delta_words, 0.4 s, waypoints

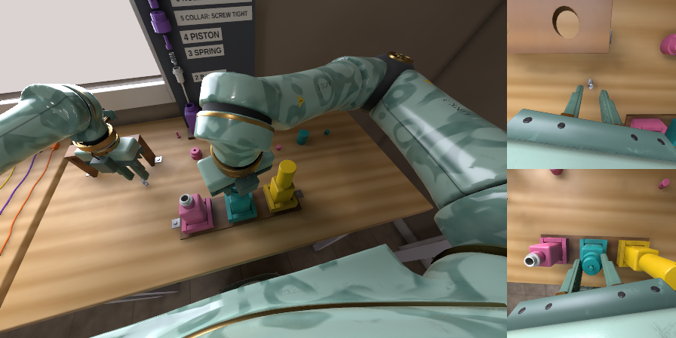R -35 316 177, -9 98 17, 87 0 48, 35. L -317 386 248, 0 100 1, 100 0 1, 31. Base. Camera 444, 0 82 57, 100 0 0

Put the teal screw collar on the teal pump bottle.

R left 1 up 1 away 1 tipaway 0 open 13 L right 0 B500500500
